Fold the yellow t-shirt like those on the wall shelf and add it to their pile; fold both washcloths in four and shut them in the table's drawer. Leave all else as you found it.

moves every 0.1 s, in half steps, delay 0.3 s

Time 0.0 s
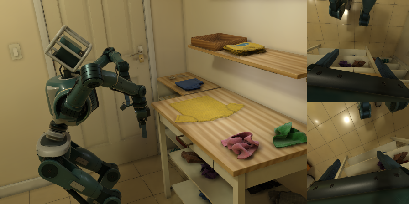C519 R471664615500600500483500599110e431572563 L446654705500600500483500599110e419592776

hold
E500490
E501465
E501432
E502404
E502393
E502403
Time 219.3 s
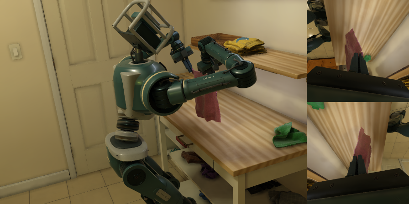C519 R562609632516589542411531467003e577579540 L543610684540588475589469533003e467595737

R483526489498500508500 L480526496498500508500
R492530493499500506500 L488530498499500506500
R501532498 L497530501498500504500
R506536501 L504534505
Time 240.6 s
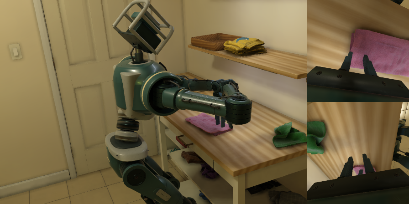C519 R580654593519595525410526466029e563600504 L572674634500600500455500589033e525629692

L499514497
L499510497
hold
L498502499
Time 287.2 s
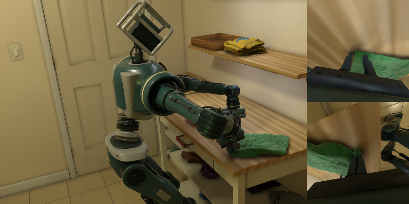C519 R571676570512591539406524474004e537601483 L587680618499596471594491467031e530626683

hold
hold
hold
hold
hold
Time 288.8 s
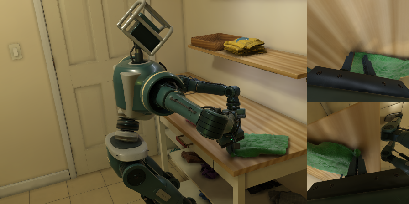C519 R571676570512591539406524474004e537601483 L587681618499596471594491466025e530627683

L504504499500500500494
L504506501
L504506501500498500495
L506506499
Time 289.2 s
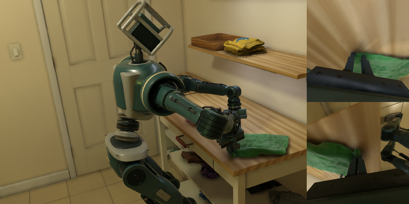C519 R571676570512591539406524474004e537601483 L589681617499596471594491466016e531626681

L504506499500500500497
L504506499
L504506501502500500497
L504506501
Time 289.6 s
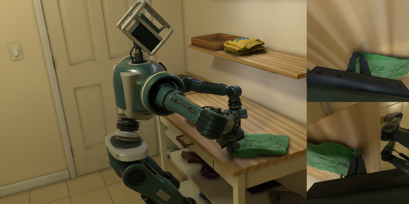C519 R571676570512591539406524474004e537601483 L590681617499596471594491467008e531626680

L504506501
hold
hold
L500508500500500500490
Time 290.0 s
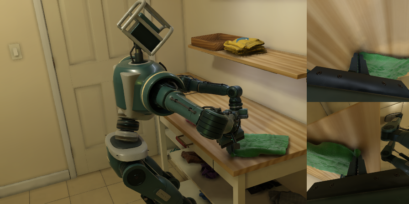C519 R571676570512591539406524474004e537601483 L590681617499596471594491467004e531626680

hold
L500506502
hold
hold
L500508502
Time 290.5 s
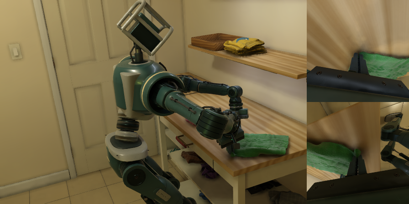C519 R571676570512591539406524474004e537601483 L590681617499596471594490466003e531626679

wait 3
R500498500 L500504502
R502496502500502500500 L499502504500498500500
R502490502500504500500 L499496506498496500500
R501486504500504500500 L496488507498496500500
R503480507498506500500 L496480507498494498500
R505476507498508500500 L496474509499492496500
R504472509500510500500 L494468511497492495500
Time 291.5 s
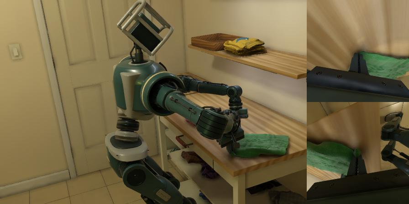C519 R572675571513591539406524476004e537601483 L590680617500596471594490468003e531626680

R506466511500512500500 L491462512497492497500
R508462512500508498500 L491458514497490497500
R508460510500506498500 L490456516497488495500
R510458510 L488454516497488495500
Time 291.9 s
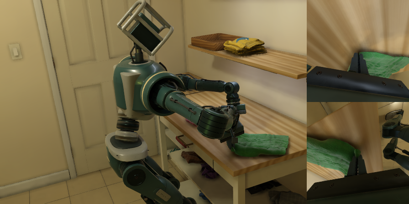C519 R572670572515591538405524481004e538600484 L589675619504595469595487473003e530625686

R512458511500500500500 L488454516497486495500
R514458511500498498500 L486452517497486495500
R516456512 L484454517497486495500
R518454512 L484452517497486495500
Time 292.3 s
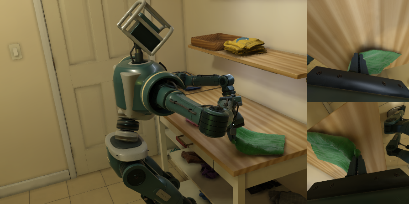C519 R574661575518591537404525486004e539600484 L587665623510594468597483481003e528623692

R518454510500498498500e517490508 L484450517497486495500
R516456510e516488510 L482450517499486496500
R516456512 L482450515499488496500
R516454512500498498500 L484452515497488495500
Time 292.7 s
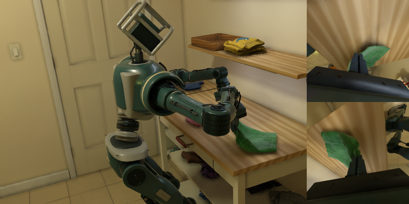C519 R577651577519591537405526485004e542599486 L584654627518593467597479492003e525621699

R516454512 L484450515497486495500
R514456511500498498500 L483454513497486495500e494476517
R512456511500496498500 L485454513498488498500
R512454511500494498500 L487454513498488498500
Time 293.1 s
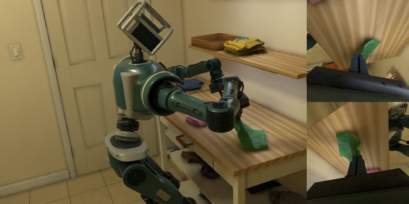C519 R581641579519591538405527483004e545597488 L580643630525591468597475503003e523617704

R512454513500492498500 L487454513498488498500
R512454513500492498500 L485452511498488498500
R510454512500492498500 L485454511498488498500
R510454512500492498500 L487454512500488498500
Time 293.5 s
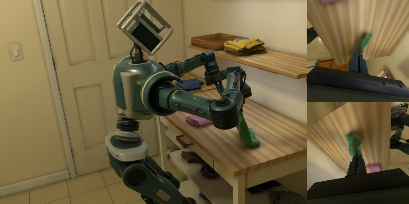C519 R583631582519590538406528481004e549596491 L577633633530590469595472513003e521612708

R510454512502492498500 L487454512500490500500
R510456512502492498500 L486454509498490500500
R508456512500492498500 L486456507498488498500
R508462512500494498500e515480518 L488462508498490498500
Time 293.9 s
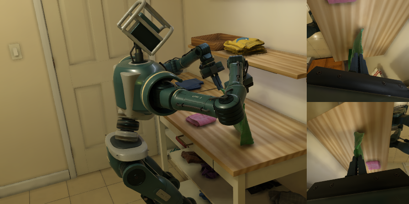C519 R585621584518590540408529475004e554594494 L574622636534589472593471521003e521607710

R506468510500494498500e511480515 L490468506500492498500
R505474507e511488515 L493474505500494500500
R503480505500496500500 L493480503500494500500
R503486505 L495486503
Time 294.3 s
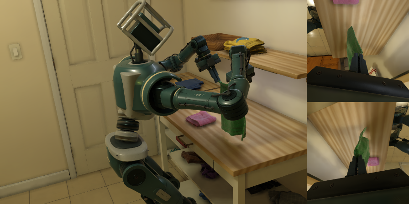C519 R587611587517589541409530470004e557591498 L571613638538589473591470529003e521602710

R502490502 L498492502500498500500
hold
L500498500
hold
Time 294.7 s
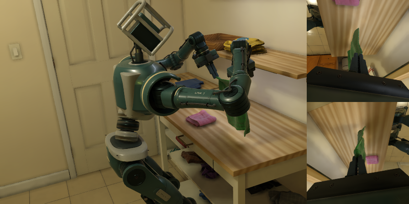C519 R588607588515589542410531468004e559589500 L569608638539589475590470532003e521599710

hold
hold
hold
hold
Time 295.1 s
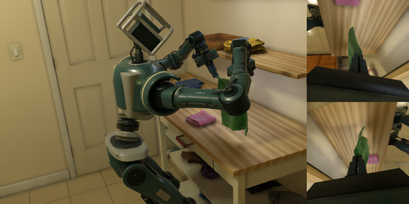C519 R588606588515589542410531468004e559589500 L569608639539589475590470533003e521599710

hold
hold
hold
hold
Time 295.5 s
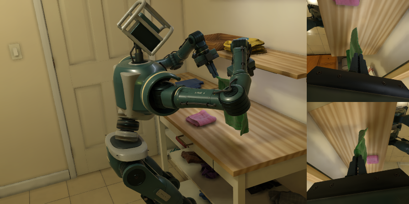C519 R588606588515589542410531468004e559589500 L569608639539589475590470533003e521599710

hold
hold
hold
hold
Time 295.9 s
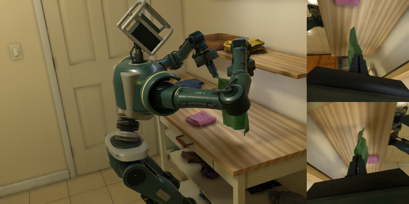C519 R588606588515589542410531468004e559589500 L569608638539589475590470533003e521599710

hold
hold
hold
hold
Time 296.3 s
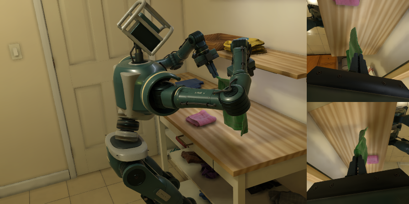C519 R588606588515589542410531468004e559589500 L569608639539589475590470533003e521599710

hold
hold
hold
hold
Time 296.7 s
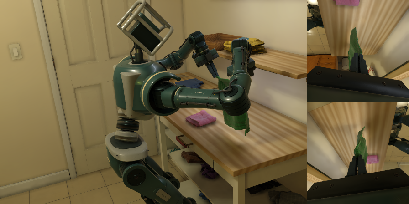C519 R588606588515589542410531468004e559589500 L569608639539589475590470533003e521599710

hold
hold
hold
hold
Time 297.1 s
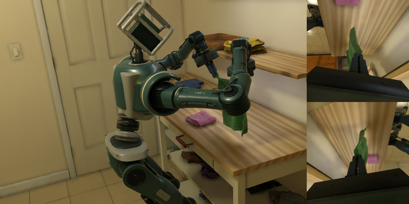C519 R588606588515589542410531468004e559589500 L569608639539589475590470533003e521599710

hold
hold
hold
hold
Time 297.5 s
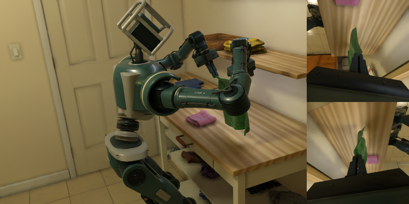C519 R588606588515589542410531468004e559589500 L569608639539589475590470533003e521599710

hold
hold
hold
hold
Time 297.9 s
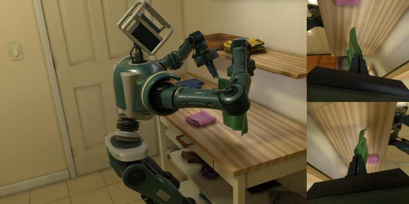C519 R588606588515589542410531468004e559589500 L569608639539589475590470533003e521599710

hold
hold
hold
hold
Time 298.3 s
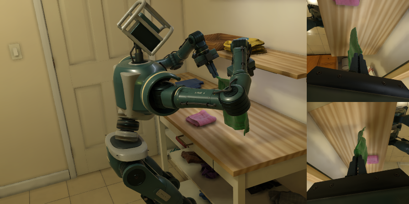C519 R588606588515589542410531468004e559589500 L569608639539589475590470533003e521599710

hold
hold
hold
hold
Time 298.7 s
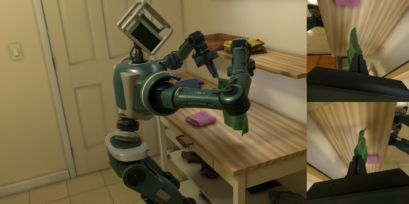C519 R588606588515589542410531468004e559589500 L569608639539589475590470533003e521599710

hold
hold
hold
hold
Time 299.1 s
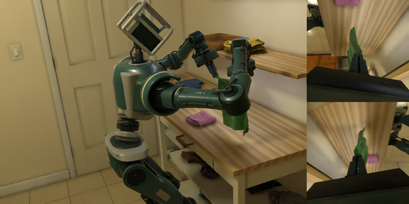C519 R588606588515589542410531468004e559589500 L569608639539589475590470533003e521599710

hold
R496500499 L496500499
R493500496 L492502498
R489500495500498500500 L488502497
